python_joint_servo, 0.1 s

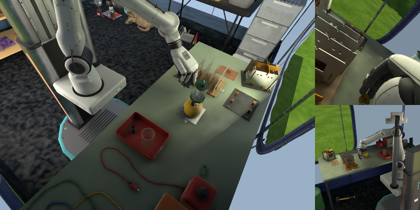R joints -40 1 120 -57 49 67, 516 269 70, 0 0 -100, 98 -18 1, 19, tips 22 46 176, 33 85 178, 9 87 178, -14 58 84, -30 58 76. Torso joints 368. Base. Camera 697 -363 684, -27 54 -80, 84 54 7
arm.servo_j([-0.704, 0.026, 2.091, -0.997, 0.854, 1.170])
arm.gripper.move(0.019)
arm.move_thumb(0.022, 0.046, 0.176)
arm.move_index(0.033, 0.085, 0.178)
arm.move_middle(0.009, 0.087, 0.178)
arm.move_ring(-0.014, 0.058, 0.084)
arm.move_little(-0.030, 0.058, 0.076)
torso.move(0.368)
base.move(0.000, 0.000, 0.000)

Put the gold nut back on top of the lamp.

arm.servo_j([-0.645, -0.031, 2.030, -0.854, 0.839, 0.875])
arm.gripper.move(0.004)
arm.move_thumb(0.023, 0.057, 0.173)
arm.move_index(0.033, 0.080, 0.177)
arm.move_middle(0.008, 0.081, 0.176)
arm.move_ring(-0.014, 0.059, 0.080)
arm.move_little(-0.030, 0.059, 0.073)
